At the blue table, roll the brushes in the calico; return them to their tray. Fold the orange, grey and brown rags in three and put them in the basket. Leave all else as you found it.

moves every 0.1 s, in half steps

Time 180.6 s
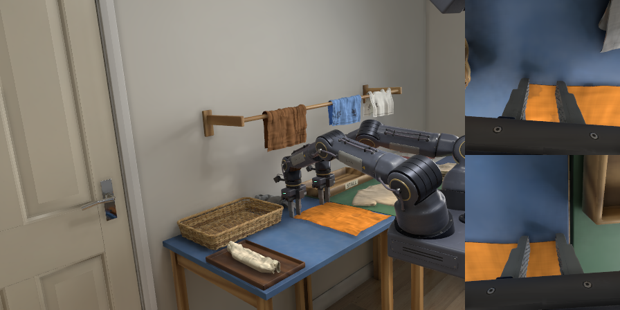C512 R593658698500600500577500564032e627570633 L553658665500600501577500564032e580570597

hold
R501502499500500500497 L501502499500500500497
hold
R500502497
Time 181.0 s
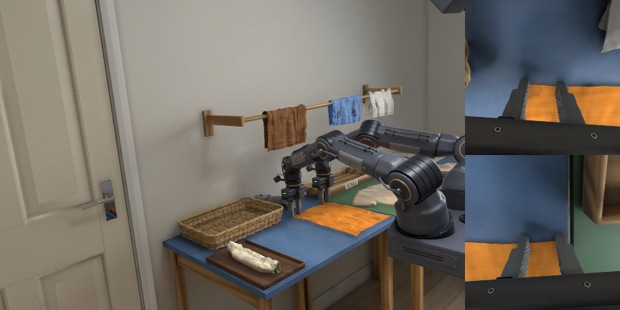C512 R593658698500600500577500564031e627570633 L553658665500600501577500564030e580570597

R500502497500500500496 L503502497499500501508
L503502497499500501497
R501502499500500500497
hold
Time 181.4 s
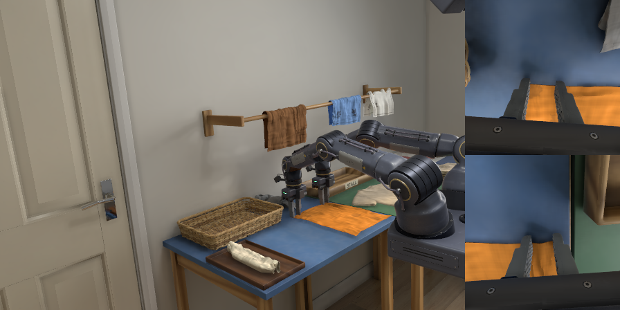C512 R592658698500600500577500564025e627570633 L553658665500600500577500564027e580571597

R501502499500500500497 L501502499500500500508
L500502497500500500497
R504502498500500500497
hold
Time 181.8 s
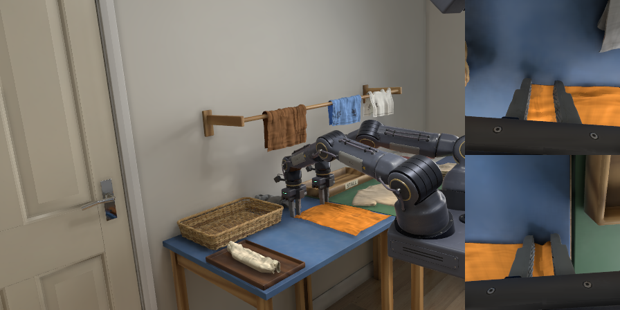C512 R592658697500600500577501564020e627570633 L554658665500600500577500564026e580571597

R503502500501500499497 L500502497500500500508
L501502496500500500497
R503502500500500500497
L500502497
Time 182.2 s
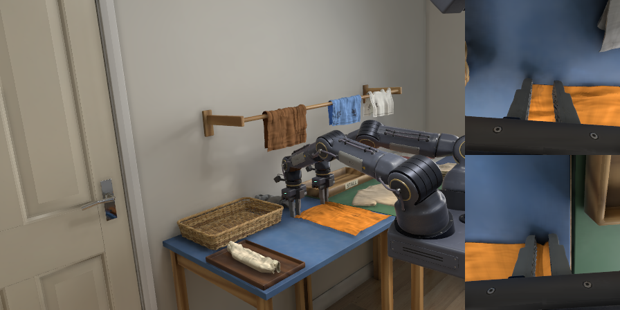C512 R592658697500600499577501564015e627571633 L554658665500600500577500564021e580571597

R504502498501500501497 L500502497499500501508
L500502497500500500497
R504502498501500499497
hold
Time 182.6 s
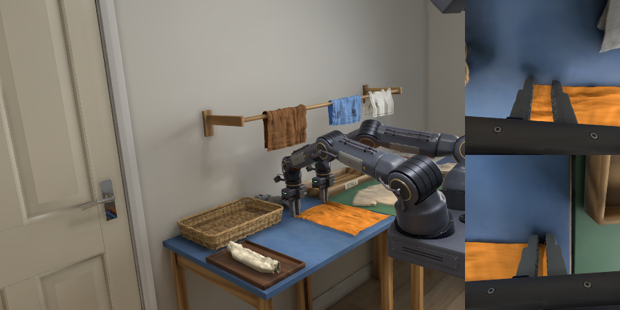C512 R592658697500600500577500564009e627570633 L554658665500600500577499564019e580571597

R503502500500500500497
R503502500500500500500 L500502497499500501497
hold
L501502496500500500497
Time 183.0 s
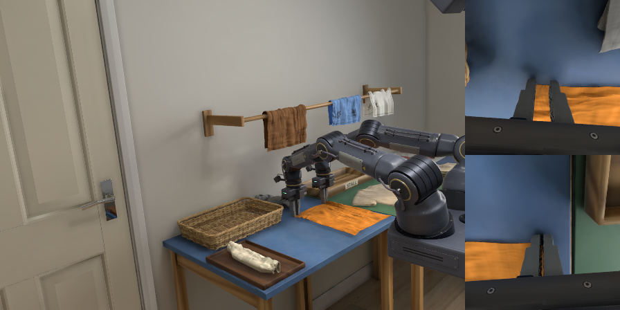C512 R592658697500600500577500564003e627570633 L554658665500600500577500564013e580571597

hold
L500502497500500500497
L500502497
L500502497499500501497
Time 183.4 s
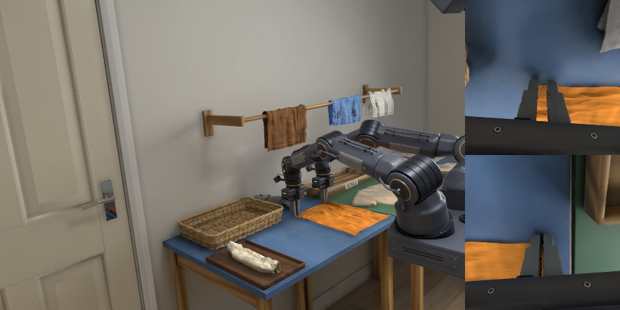C512 R592658697500600500577500564003e627570633 L553658665500600500577500564005e580571597

hold
L501502496500500500497
hold
hold
